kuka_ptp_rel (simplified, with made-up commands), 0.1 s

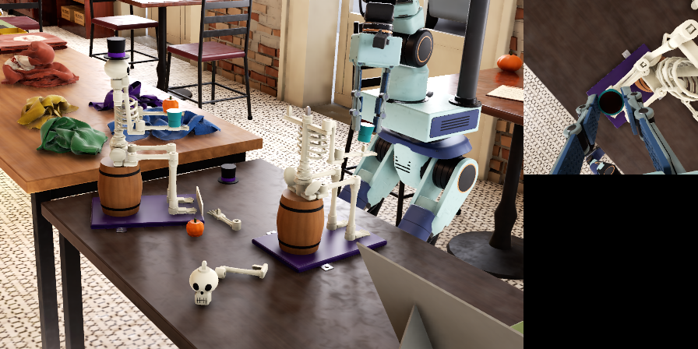R joints -12 22 29 96 -13 50 -21, 484 319 297, 19 17 -97, 90 -43 10, 33. Torso joints 310. Base. Camera 1569 1392 741, -56 -75 -36, -81 59 4

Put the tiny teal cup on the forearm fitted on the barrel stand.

PTP_REL {A1 -0.05, A2 0.36, A3 -0.11, A4 0.01, A5 0.15, A6 -0.12, A7 0.40}
GRIP(29.6)
